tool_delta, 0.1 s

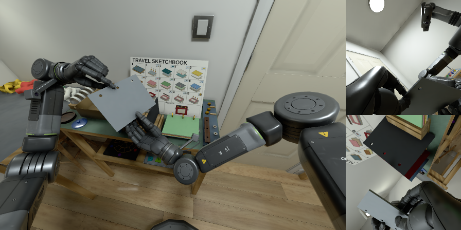R -119 261 276, -54 -74 40, -59 67 46, 12, tips 15 33 124, 21 60 125, 4 60 125, -12 61 122, -28 63 109. L -190 173 317, 85 52 -7, -48 82 29, 0, tips 15 -40 124, 17 -53 125, 7 -45 63, -10 -43 56, -22 -42 50. Base. Head 4 33. Camera 1260, -1 68 73, 100 1 0

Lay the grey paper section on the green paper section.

R500499500500500500499t500502500i500499500m500499500r500499500l500498500 L500500500t503486495i502513495m500500500r500500500l500500501 B500500500
